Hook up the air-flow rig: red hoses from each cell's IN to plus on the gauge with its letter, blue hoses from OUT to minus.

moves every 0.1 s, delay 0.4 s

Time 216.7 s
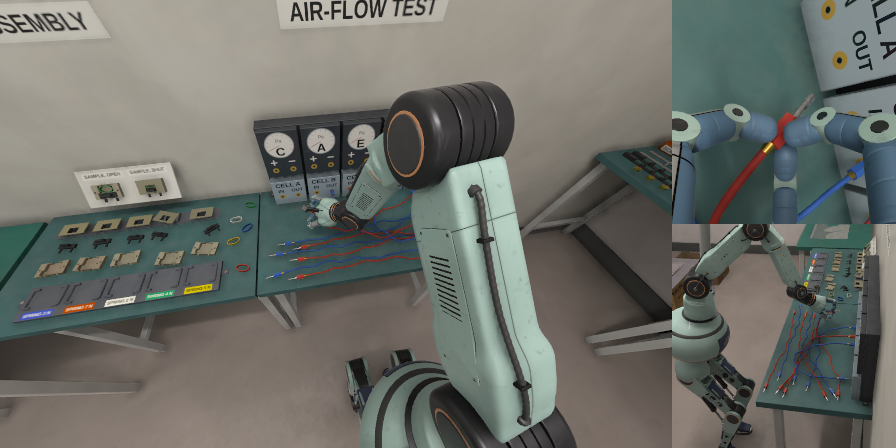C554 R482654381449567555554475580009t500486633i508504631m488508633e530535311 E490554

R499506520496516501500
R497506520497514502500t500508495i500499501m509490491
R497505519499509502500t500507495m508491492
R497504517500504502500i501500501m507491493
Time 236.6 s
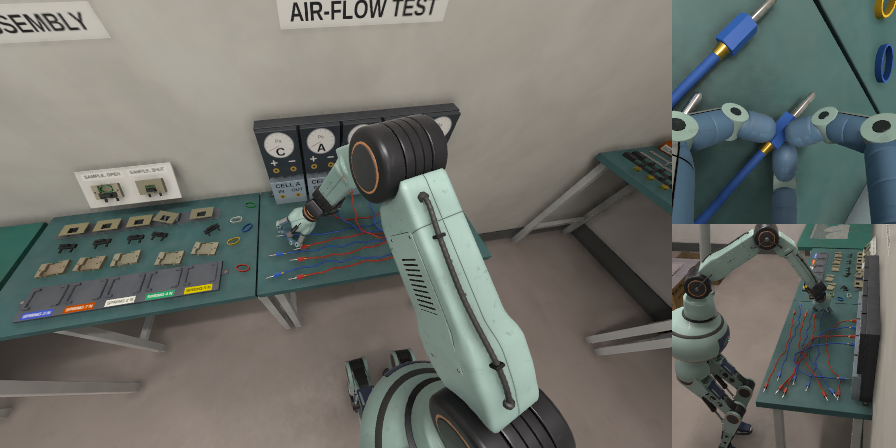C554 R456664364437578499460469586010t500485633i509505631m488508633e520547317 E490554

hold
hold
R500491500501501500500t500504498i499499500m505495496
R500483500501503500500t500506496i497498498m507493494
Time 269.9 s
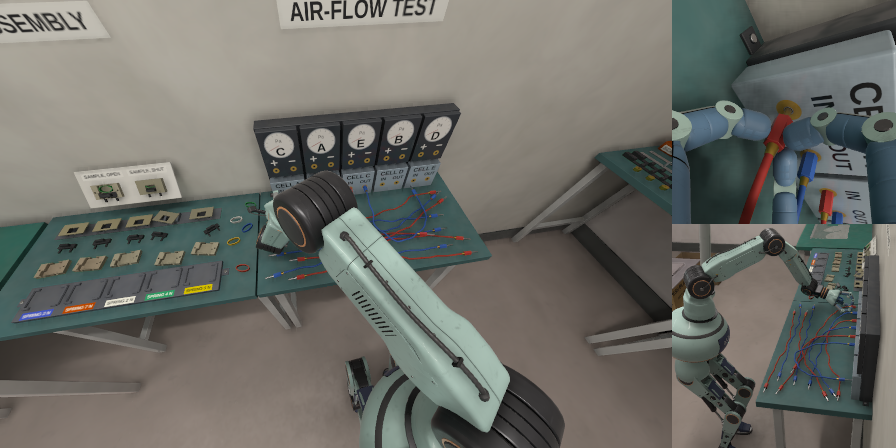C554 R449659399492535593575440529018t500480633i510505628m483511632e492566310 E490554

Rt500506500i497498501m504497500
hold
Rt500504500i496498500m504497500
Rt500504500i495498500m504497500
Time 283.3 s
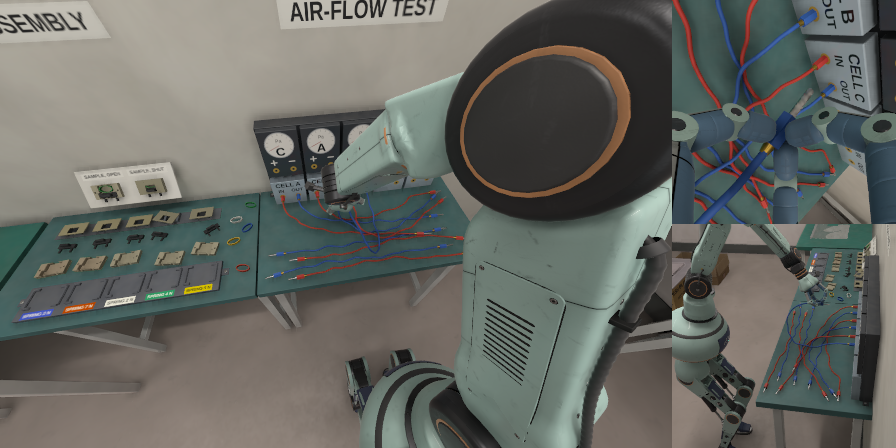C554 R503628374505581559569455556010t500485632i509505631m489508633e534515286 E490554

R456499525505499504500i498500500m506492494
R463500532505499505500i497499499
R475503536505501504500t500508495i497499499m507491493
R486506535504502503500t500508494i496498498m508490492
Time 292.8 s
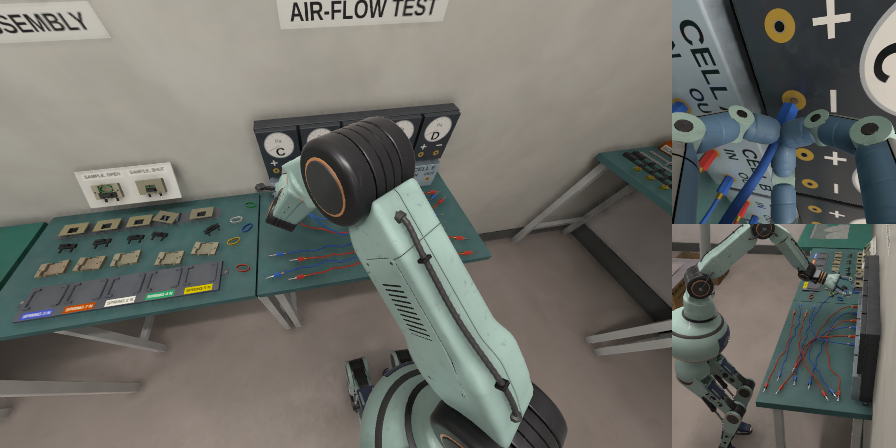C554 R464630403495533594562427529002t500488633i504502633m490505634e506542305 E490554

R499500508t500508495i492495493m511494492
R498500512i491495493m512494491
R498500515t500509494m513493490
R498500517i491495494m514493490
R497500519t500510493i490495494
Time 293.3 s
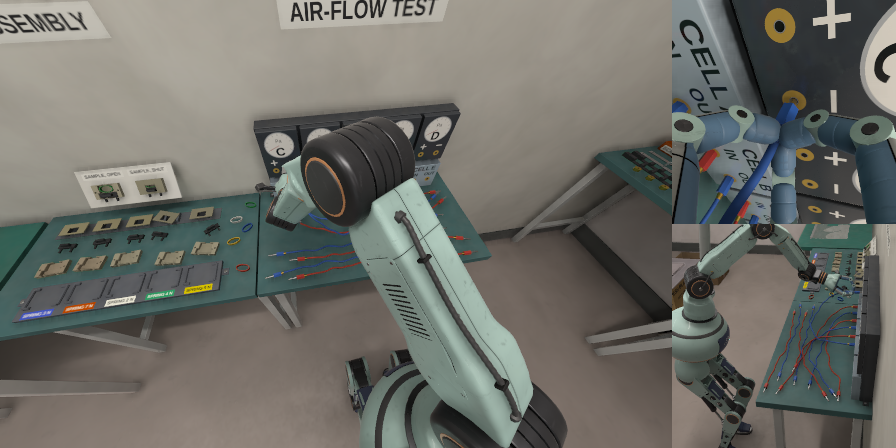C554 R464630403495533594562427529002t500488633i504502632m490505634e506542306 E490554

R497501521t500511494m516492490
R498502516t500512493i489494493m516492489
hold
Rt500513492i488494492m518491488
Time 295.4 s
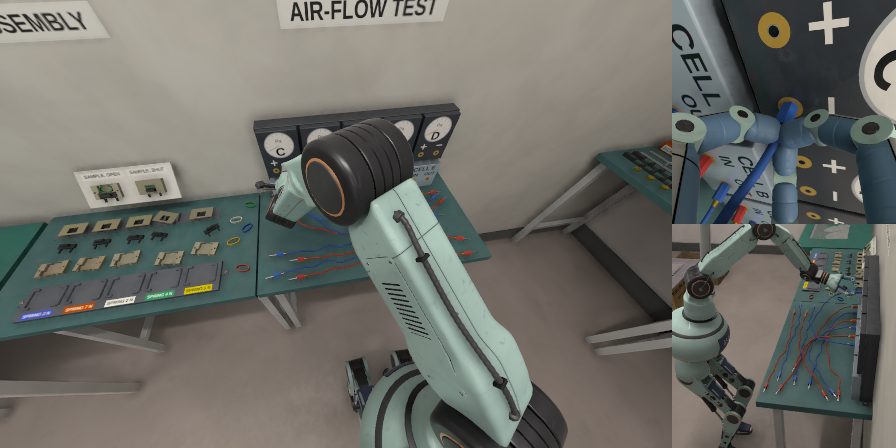C554 R463630405495533594562427529002t500488633i505502631m492506634e506543306 E490554

hold
hold
hold
R500499499
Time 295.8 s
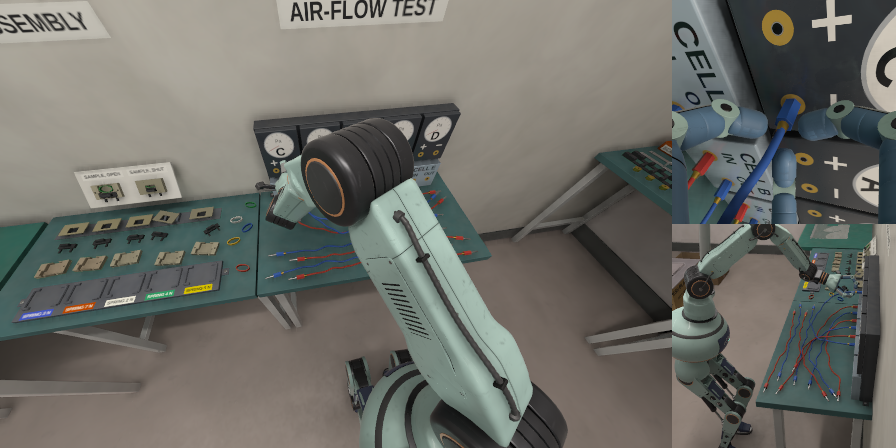C554 R464630404495533594562427529026t500478633i518510632m482511632e506543306 E490554

R501497498
R501491495t500489501i510506502m490506502
R501484493501500501500t500486507i518510513m482510513
R502476489501498501500t500469514i528516513m472516513
R505469483499496501500t500469512i525514510m475514510
R514474475495494500500t500476507i518510504m482510503
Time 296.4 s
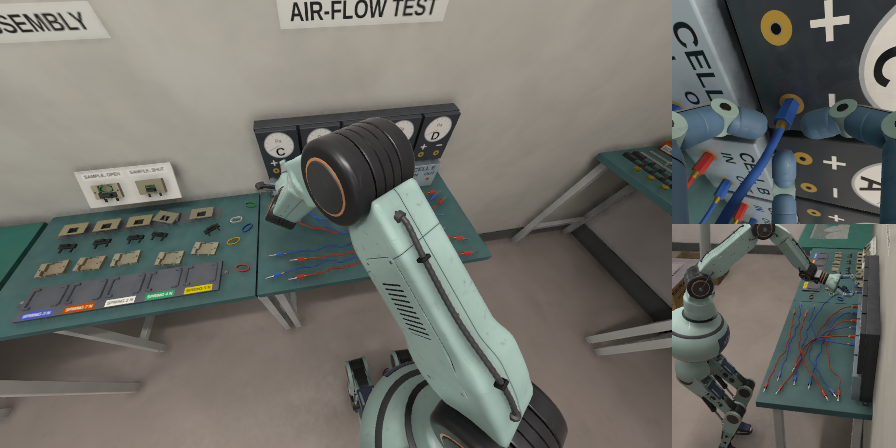C554 R464629404495533594562427529027t500478632i519511632m481511633e506542305 E490554

R527486467490493498500
R536498465487493496500
R539502465486494495500m498501500
R543505469486495496500
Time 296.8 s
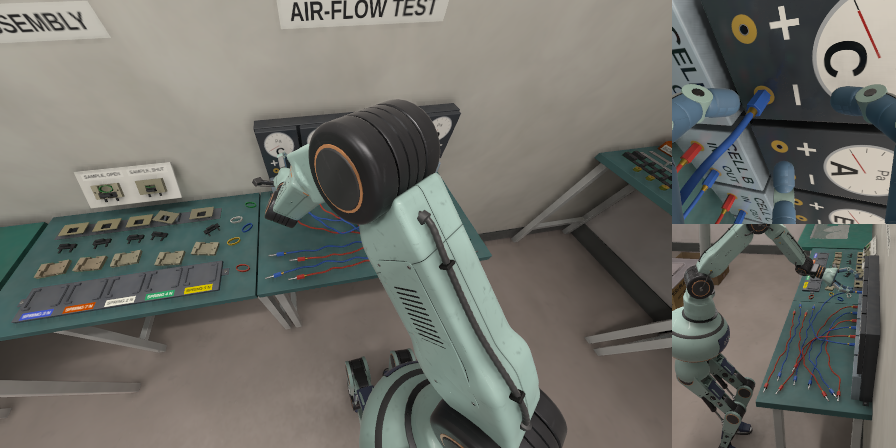C554 R465620399491533594562428531083t500451645i543525645m457525646e511534300 E490554

R547507476486496497500
R552508484485498497500
R554509491485500497500
R555509496486500497500
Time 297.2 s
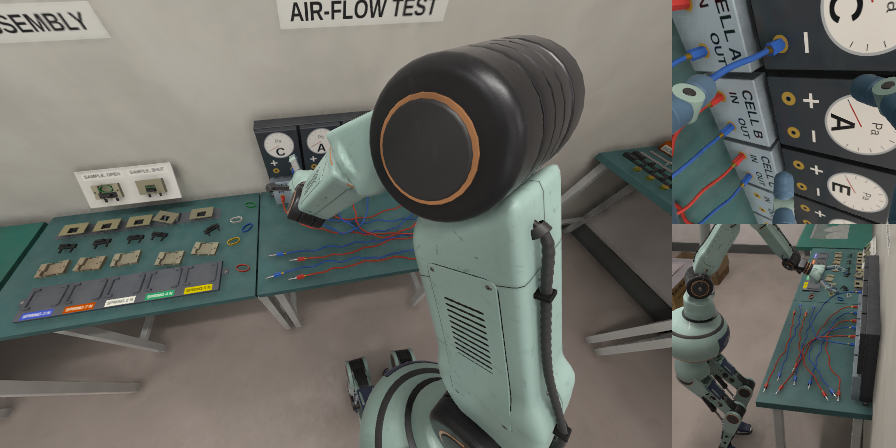C554 R478617384484548586554431548104t500440647i552530647m448530646e525519289 E490554

R555509499486501497500
R553509502486502497500
R553509505485501498500
R554509507485501498500
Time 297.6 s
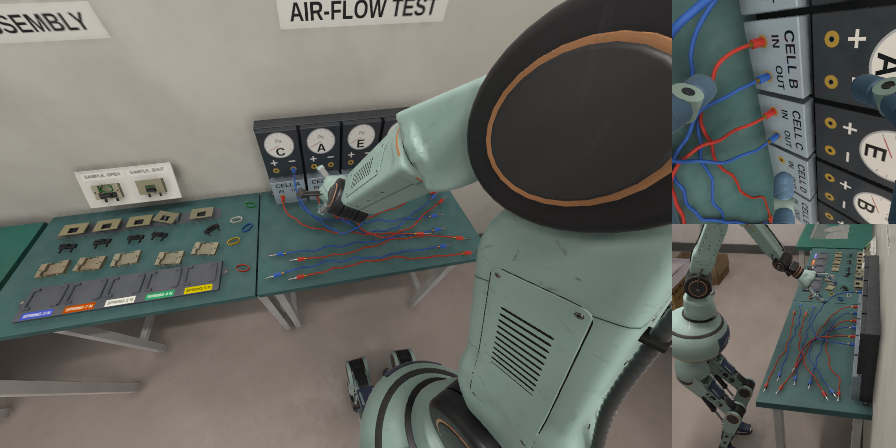C554 R499620376483565574550441563104t500440647i552530647m448530646e537512282 E490554

R554510507486501498500
R555511508486501497500
R554510510485501497500
R552509510485500497500
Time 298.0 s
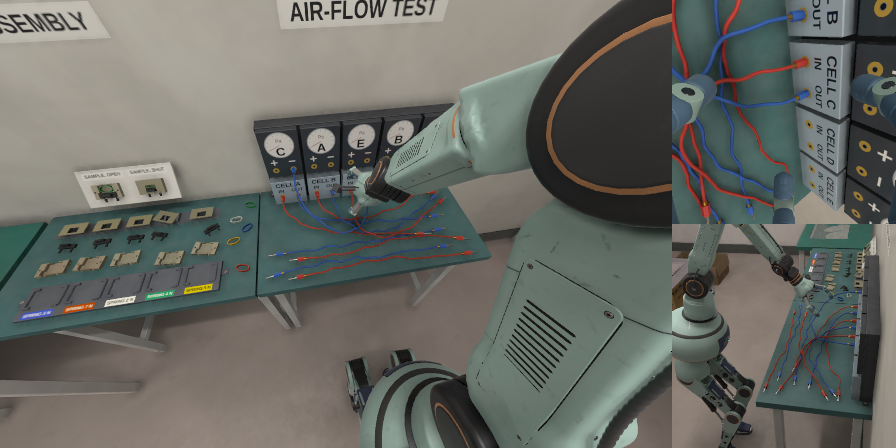C554 R522624376486580559548454574104t500440647i552530647m448530646e545511281 E490554

R551508511485500497500
R551508511486500497500
R552509512486500497500
R551509512486500497500
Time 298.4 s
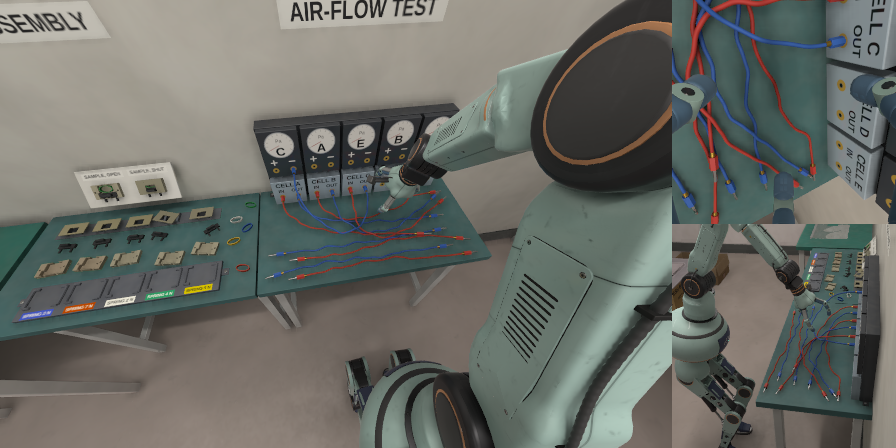C554 R546628379489591540548469582104t500440647i552530647m448530646e550514288 E490554

R550509513487500496500
R551510514488500496500
R551510515489500496500
R549509516491500495500
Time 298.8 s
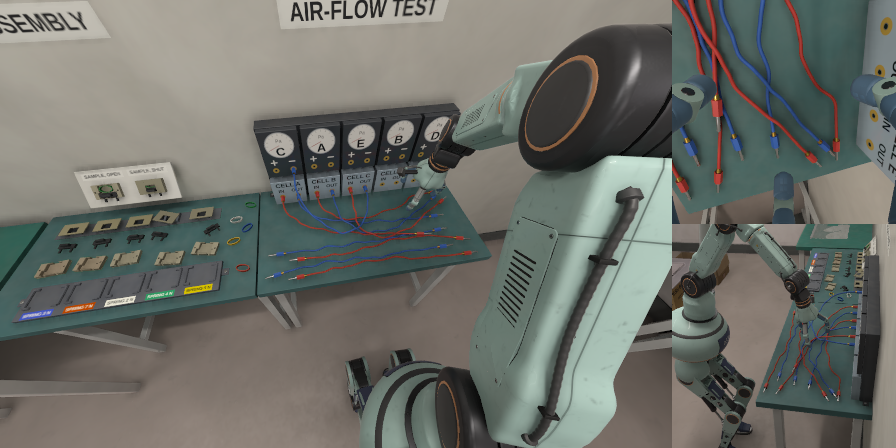C554 R569631383492598520546486588104t500440647i552530647m448530646e558522301 E490554

R549509518493501495500
R546510522495501494500
R543513526497501494500
R534520523498500495500
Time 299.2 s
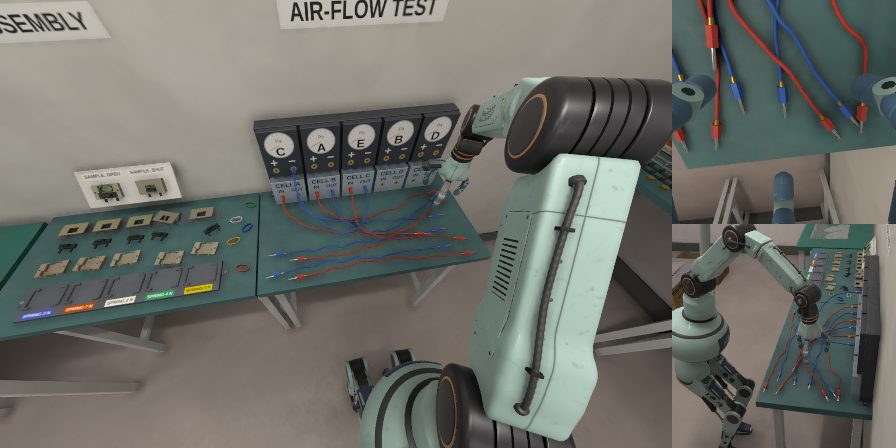C554 R591635388497600501546501589104t500440646i552530647m448530646e568535314 E490554

R523529515497500496500
R511530508497500498500
R503526503497499499500
R500517501
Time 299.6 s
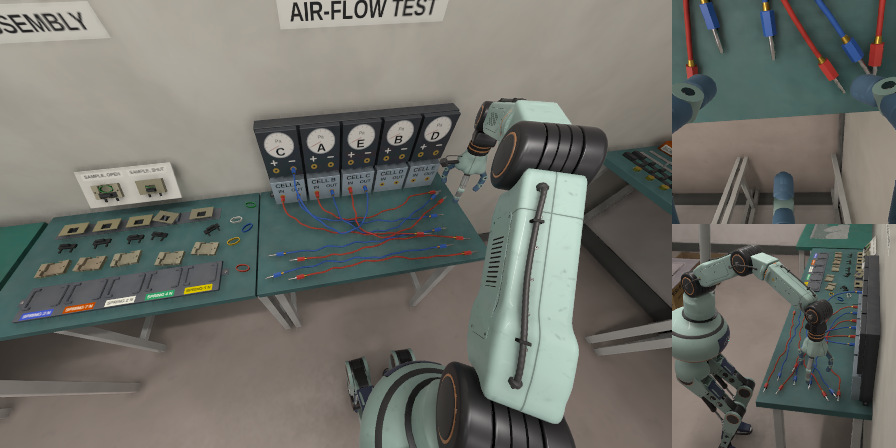C554 R611640397505600491547505588104t500440646i552530647m448530646e578555324 E490554

R500508500
hold
hold
hold
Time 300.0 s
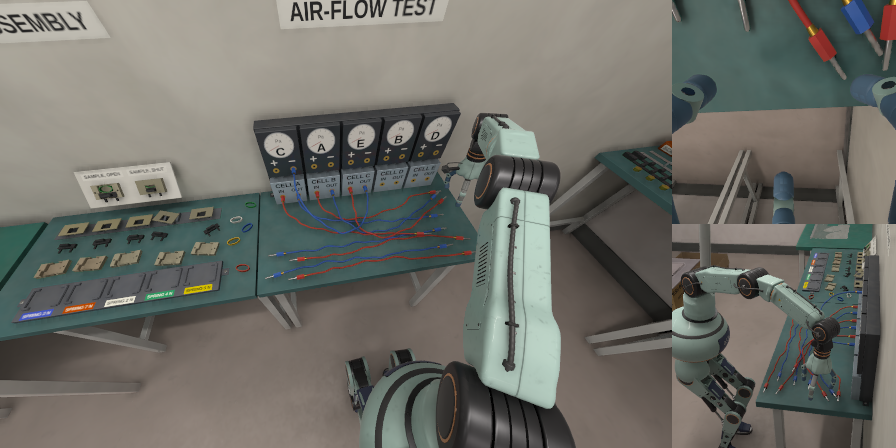C554 R618652401508599486547508588104t500440647i552530647m448530646e582573330 E490554

R492502498499501500500t500513500i490495500m511494500
R484504496497503499500
R478506494496505497500i490495500m511494500
R477509494496505497500t500505500i496498500m505498500
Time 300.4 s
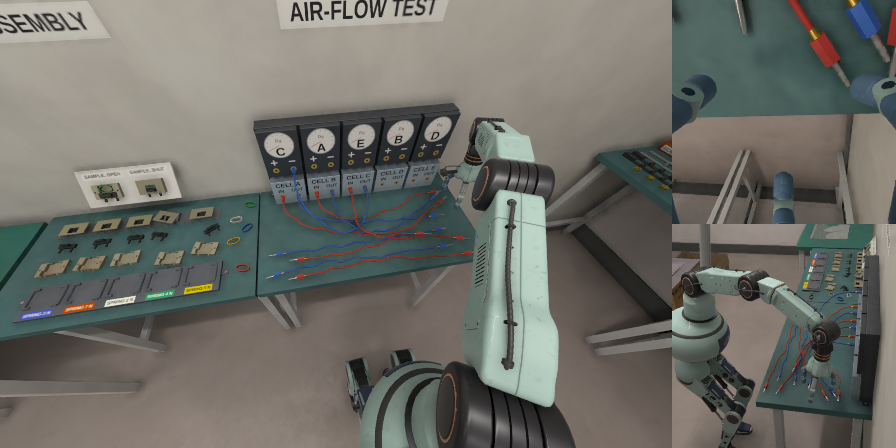C554 R618654401508599486547508588104t500440647i552530647m448530646e582574330 E490554

R483514496497504498500i496497500m504498500
R491518498498503498500t500499500i500499500m501500500
R496516499499502499500t500503499i494496499m506497499
R499512499499501500500t500502500i498499500m502499500
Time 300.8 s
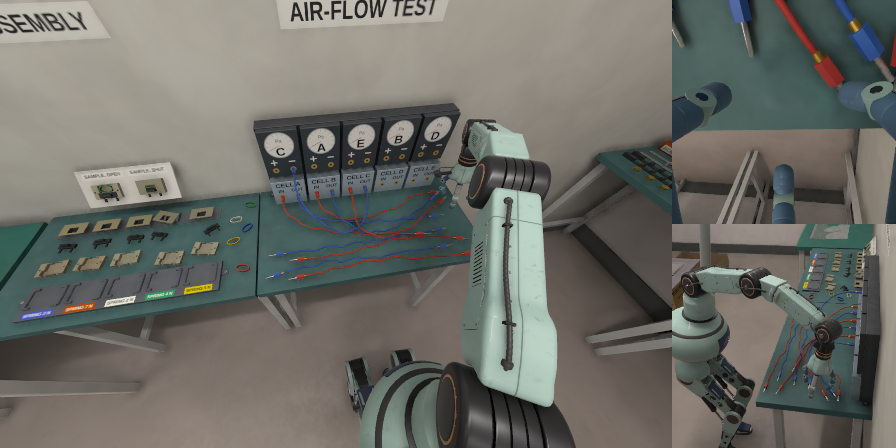C554 R613655399510598482550511586083t500451647i543525647m457525646e578572331 E490554

R503507496t500504500i495498499m504497500
R506502494t500501500i500501500m499500500
R507499492i501500500m499500500
R507500492i501500500
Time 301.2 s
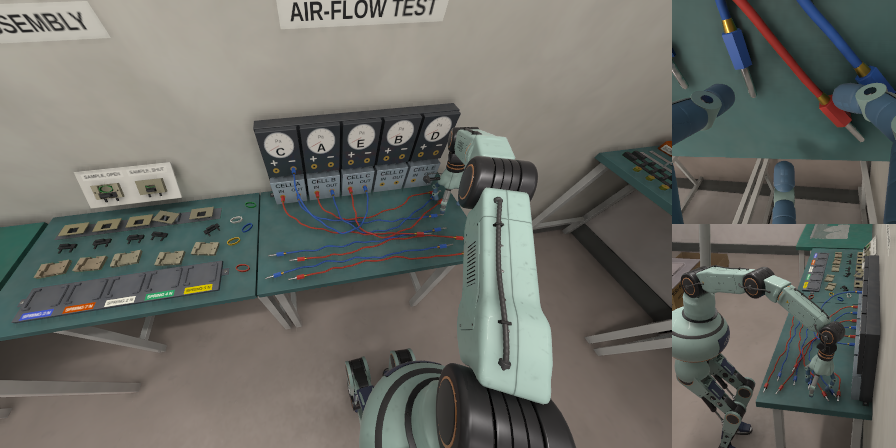C554 R608662398511597479555512583077t500453646i541523647m460523646e575574332 E490554

R507500492
R506498494
R504492496501500501500
R501486498504502502500t500504496i494497493m505497493
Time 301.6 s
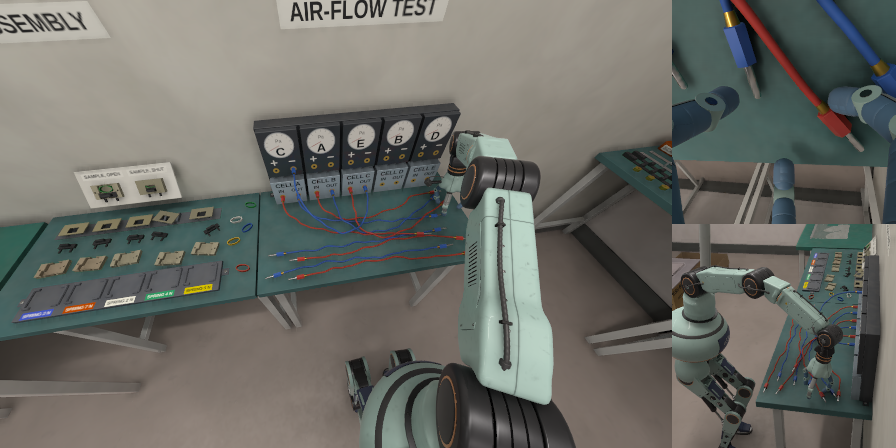C554 R609663396511597478555512583072t500456646i538522646m462522646e577573332 E490554

R500486500507504505500t500510492i489494486m511494486
R500491500510506508500t500513487i489494487
R501494500512508509500t500511490i491495492m509495492
R501495500512509509500t500508494i491495498m509495498
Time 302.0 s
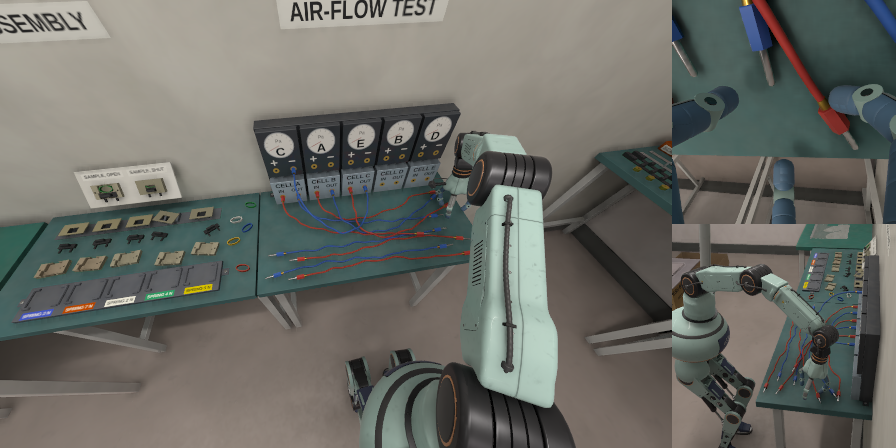C554 R612662393511597479555512583072t500456646i539522646m462522646e578569330 E490554

R499495500511510508500i495497500m505497500
R499495501511510507500t500503499i495497500m504497500
R499496501512510506500t500504500i496498500m503498500
R499497501512511506500t500506500m503498500
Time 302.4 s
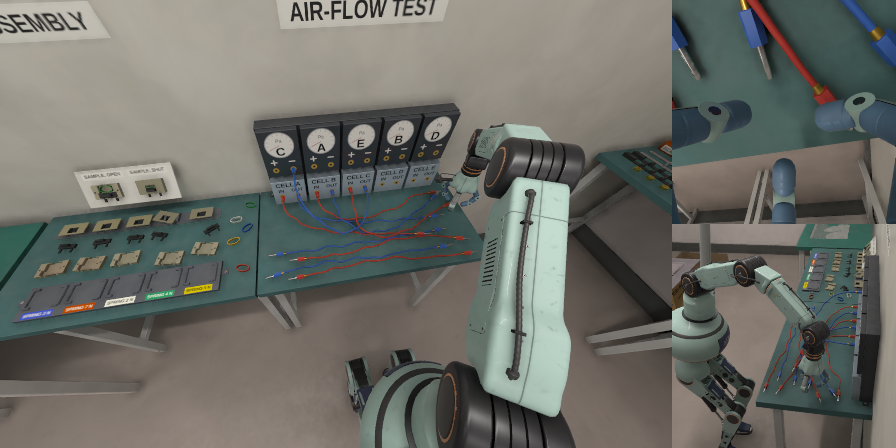C554 R612658393500600492561506579046t500469635i527515633m473516633e580560326 E490554

R499498502511512505500t500500499i495497498m505497498
R499499503510512504500t500503500i499500500m501499500
R498500503510512504500t500501499i498499498m503499498
R498500503510513503500t500503500i502501500m499501500
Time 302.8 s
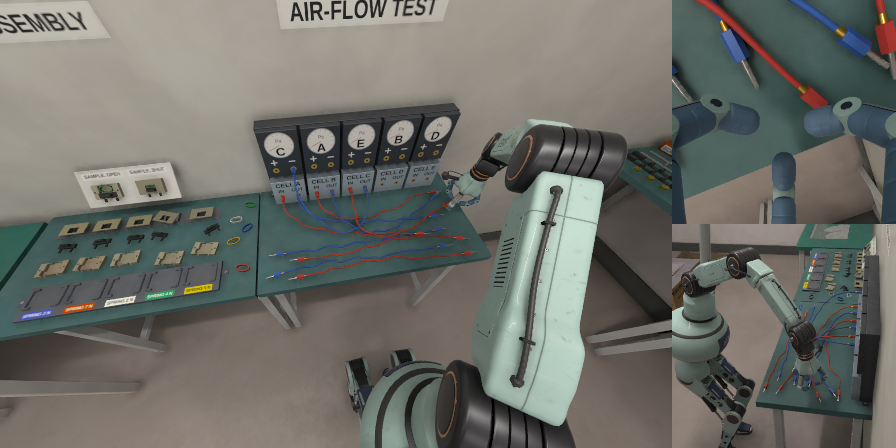C554 R611656394489599510572500570033t500474633i520512633m479512633e583552321 E490554

R498500502510514502500
R497500503509515501500m499501501
R497501503508515500500
R497502504508515499500
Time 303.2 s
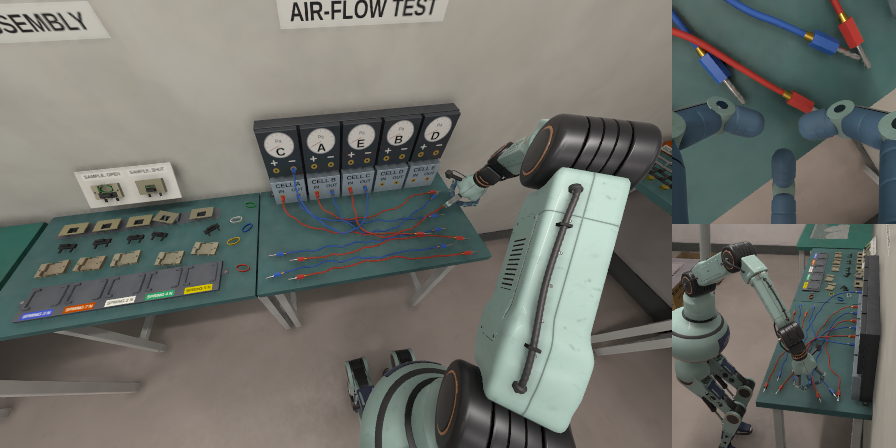C554 R610655396486595528583496556026t500477632i517510632m482510632e583546317 E490554

R497501504507514498500
R497501504506515497500
R497502504505516496500
R497502504504515495500
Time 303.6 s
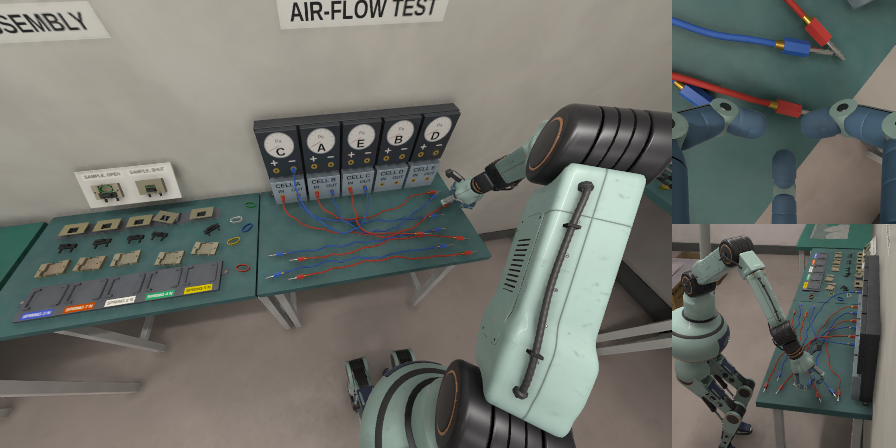C554 R609656398492590543593491535027t500479632i519511632m482511632e581542315 E490554

R496502504504515495500
R496502504503516495500
R496502505502516494500
R496502507502516494500
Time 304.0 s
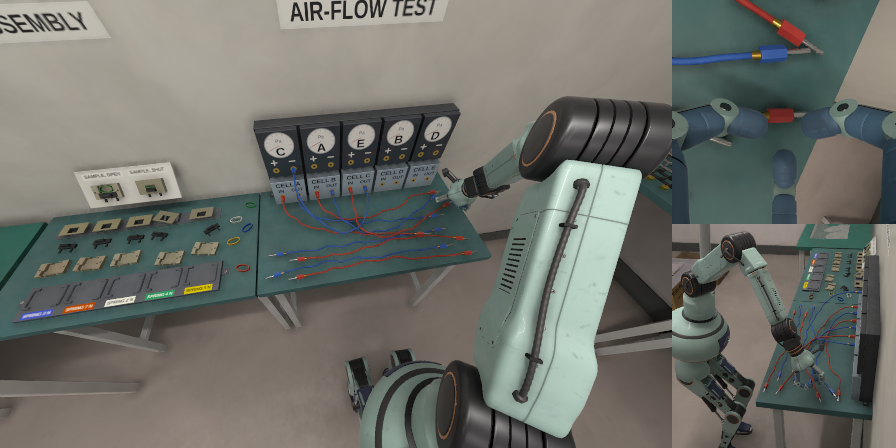C554 R608656400507585552598485512027t500479632i519511632m482511632e576540315 E490554

R496502507501516495500
R496502507500515496500
R496503506500514496500
R496503506500512497500
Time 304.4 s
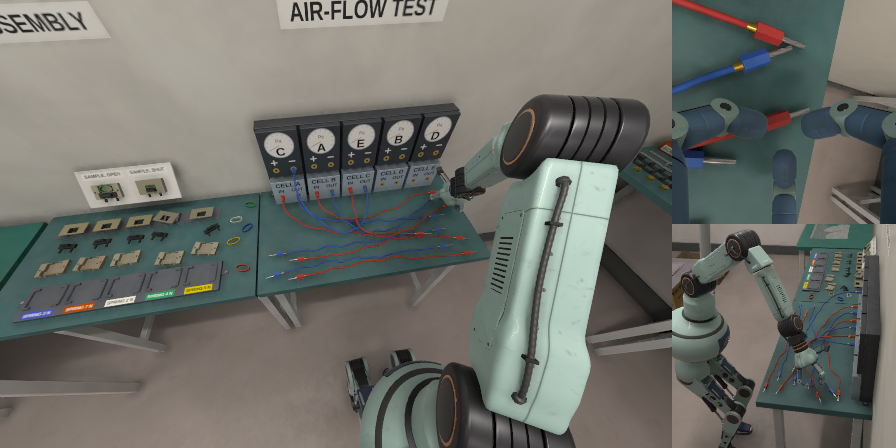C554 R607657402525582552597478488027t500479632i519511632m482511632e570540317 E490554

R497501504500507498500
hold
hold
hold
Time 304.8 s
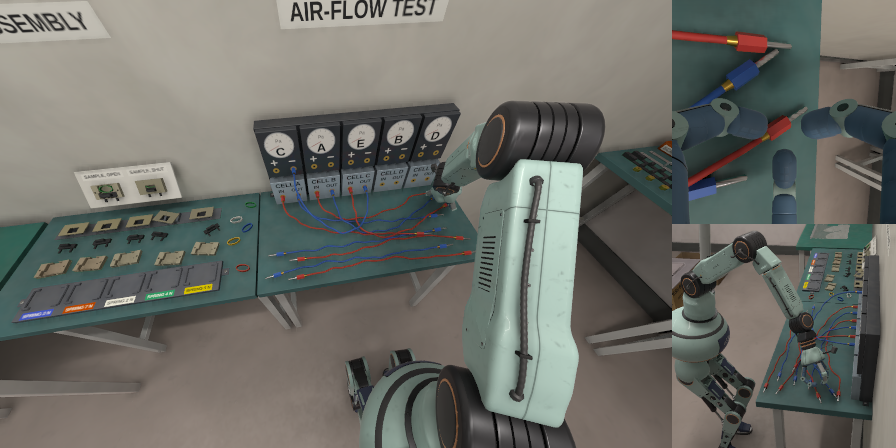C554 R606658405541579545590472467027t500479632i519511632m482511632e565544321 E490554

R505504498500502500500t500501500i499499500m501499500
R511508496500504500500t500503499i496498498m504497498
R514512495501505500500t500501500i499500500m501499500
R514513495501505500500t500503499i497498499m503498498
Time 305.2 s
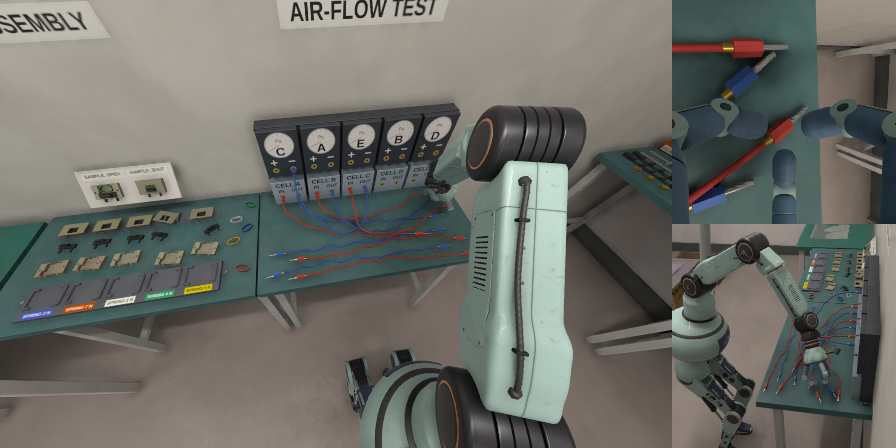C554 R605658406545578543587471461027t500479632i519511632m482511632e563545322 E490554

R510515496t500500501i500500501m501500500
R505515498499502500500t500502499i497498499m503498499
R501514499t500499501i501500501m499501501
R500511500
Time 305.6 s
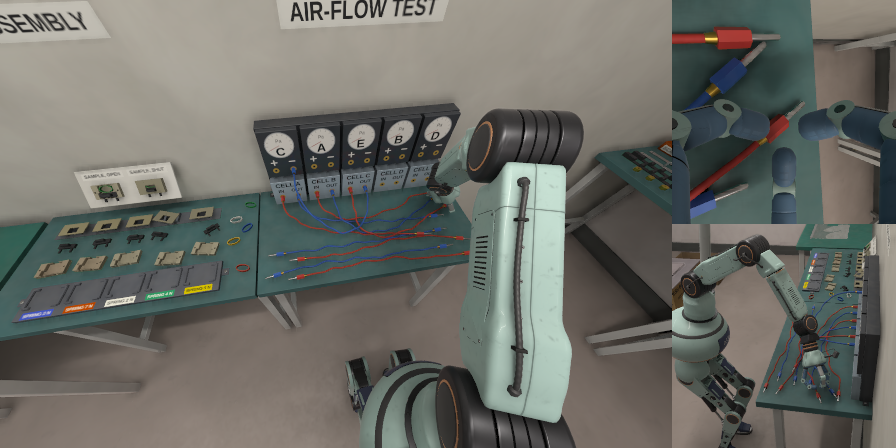C554 R609661405547578541586471457022t500481632i517510631m484509632e565548323 E490554

R500506501
Rt500504501i496498501m503498501
hold
Rt500504501
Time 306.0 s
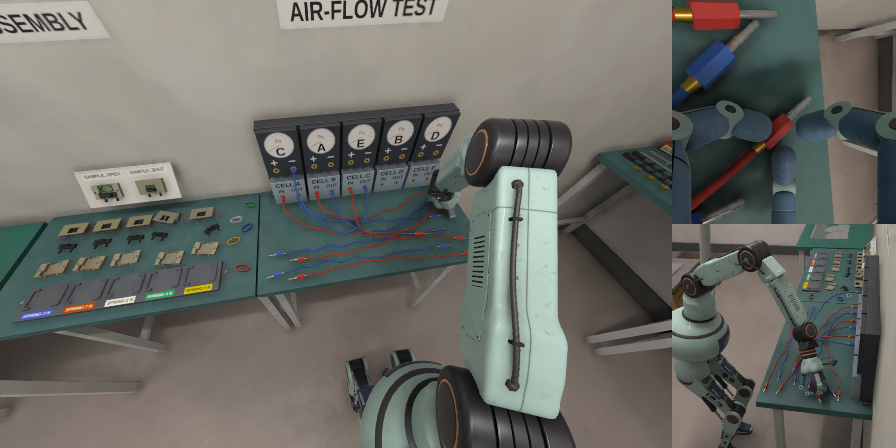C554 R612668403548579538584471454019t500482632i515509631m486508631e566552326 E490554

Rt500504500i495498500m504497500
Rt500501499i498499498m501498498
Rt500502498i495497497m504497497
Rm504497496
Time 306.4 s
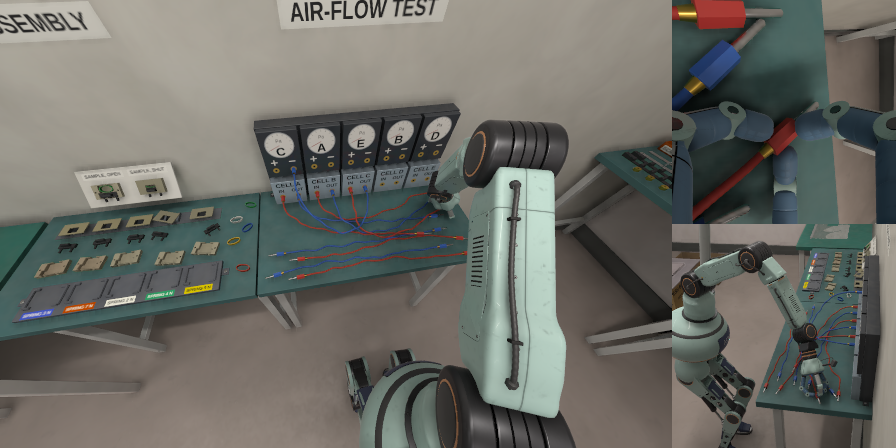C554 R612668404548579539584471454016t500484632i514508633m486509632e566553326 E490554

Rm504497497
Ri497498499
R500503500
hold
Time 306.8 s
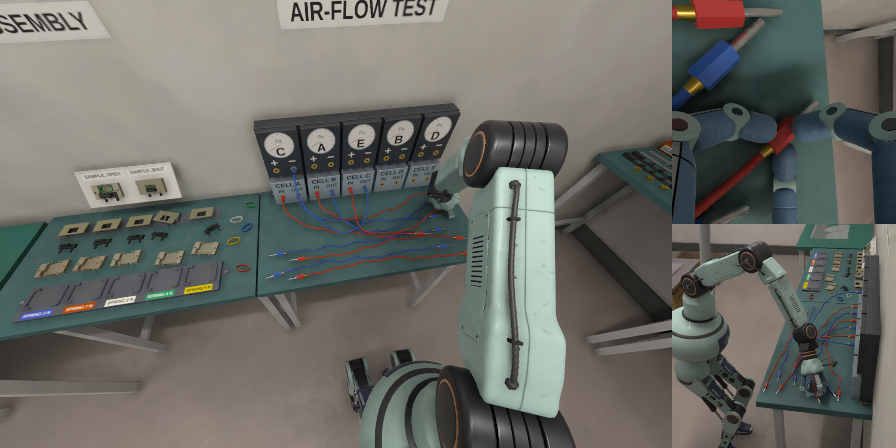C554 R612668404548579538584471454014t500485632i513507632m487508632e566553326 E490554

hold
hold
R500500500
R500497500
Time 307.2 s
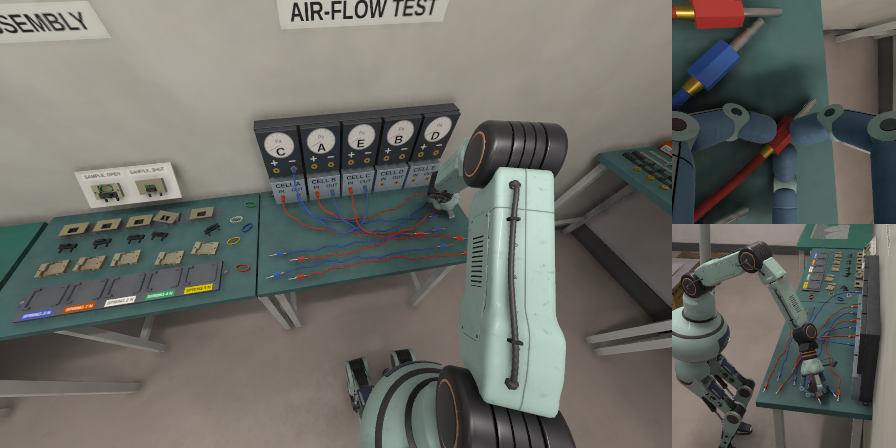C554 R612668404549579539584471454013t500485632i512507631m488508632e566553326 E490554

R500492500
R500488500i501501501m502497498
R500491500
hold
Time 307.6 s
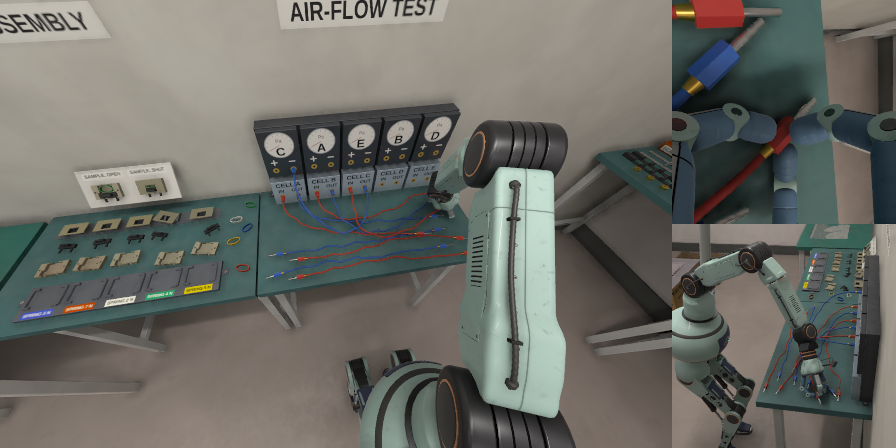C554 R612668404548579538584471454012t500485632i512507631m488508632e566553326 E490554

R500500500
hold
R499498499t500502498i499499500m503496497
R496491497500499500500t500504497i496497498m505495495
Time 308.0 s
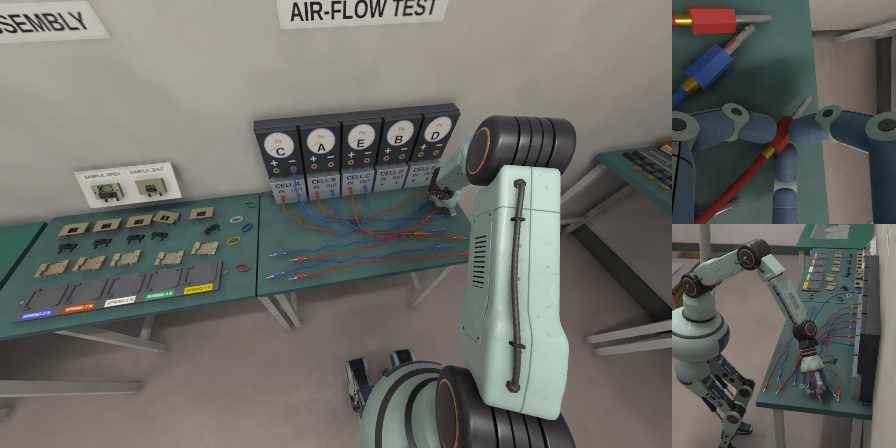C554 R612665404548579539584471454012t500485632i511506631m488508632e566550325 E490554

R491482493500498500500m506495495
R484472489499497500500t500505497m506494495
R478466485499497499500i497499499
R474462483499496498500t500506497i497499499m507494495
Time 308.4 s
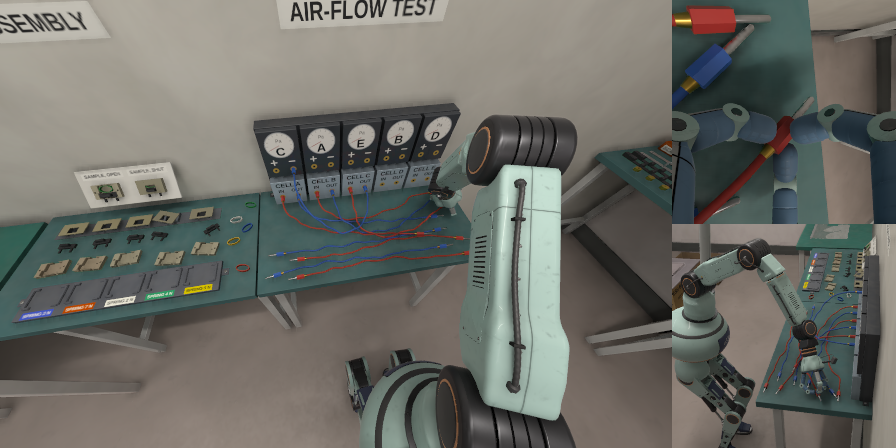C554 R612664403548579538584471454013t500485632i512507632m488508632e566550324 E490554

R470461482499494498500i496498499m508493494
R466463481499493498500t500507496i495498498m509492493
R463466481498492498500t500507495i495497497m509492492
R458473483497490498500m509491492
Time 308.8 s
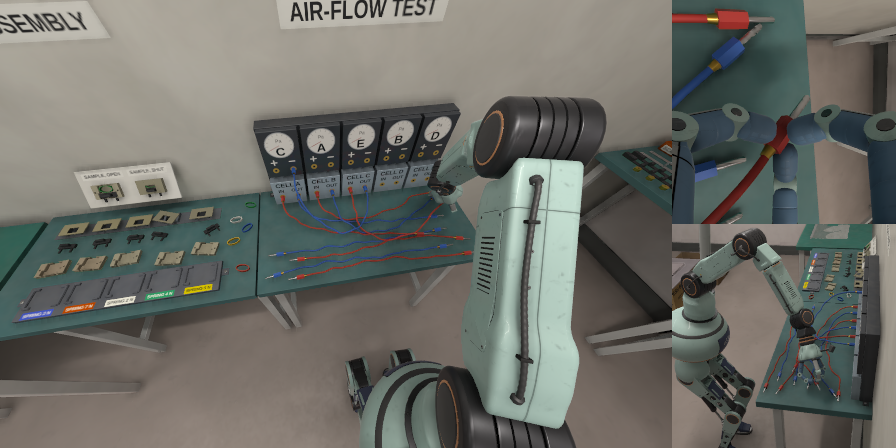C554 R606653399547578540585470458011t500485632i511505631m488508632e562540318 E490554

R452479485497489499500i495498497
R450486486497488498500
R449489487496487498500
R447492488496487498500
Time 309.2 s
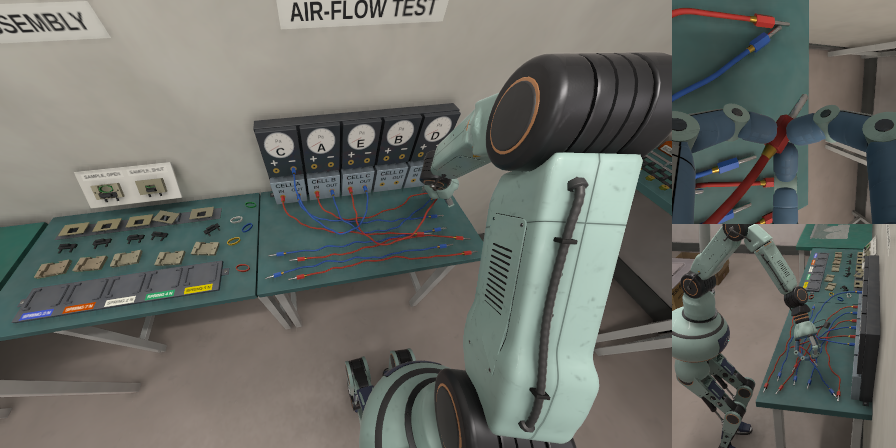C554 R591637391546577544588467467011t500486632i510505631m488508633e555525305 E490554

R447494489496487498500i496498498m509490491
R447496489496486498500
R447497489496485498500
R446498490497485498500
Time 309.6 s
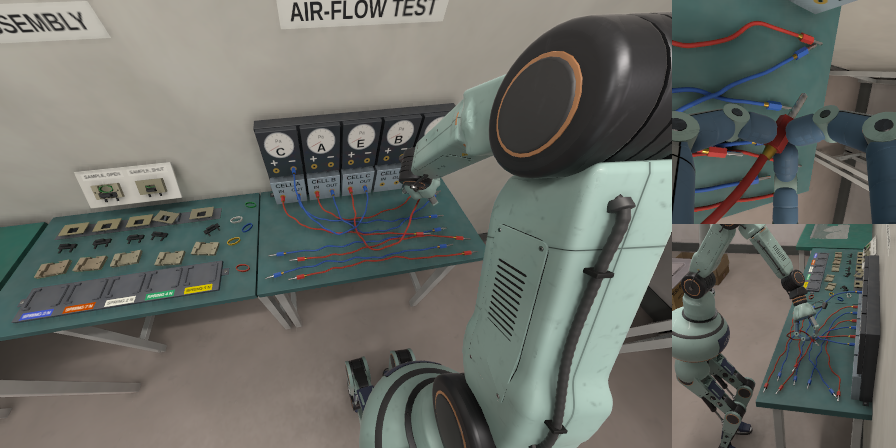C554 R570630385540578549591463485010t500486632i510505631m488508632e547518295 E490554

R447499491497486498500t500508495i496499499
R447500491497486497500
R447500491497486497500t500506496i500501501m506491493
R446500491498486498500
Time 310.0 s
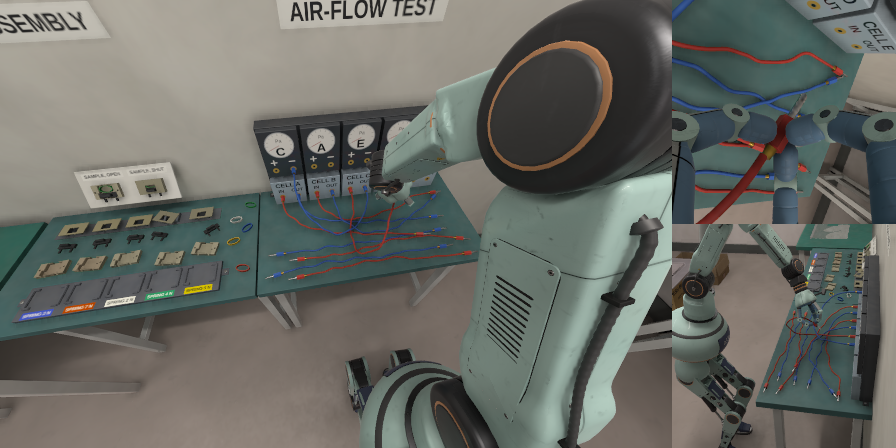C554 R546628380532579552591459506010t500486632i510505631m488508632e541516290 E490554

R447500492498486498500
R446500493499486498500i499500500m507491492
R447500494499487499500m506492493
R446500495500488499500
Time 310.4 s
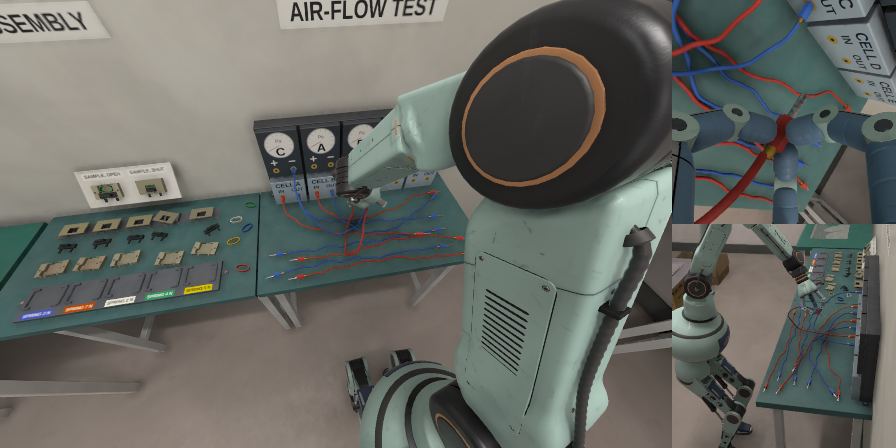C554 R523628376525580555585455527010t500486632i510505631m488508632e535516288 E490554

R446499496500489500500m507492493
R447499498501490500500m506492493
R447498502502490501500
R447498507503491502500
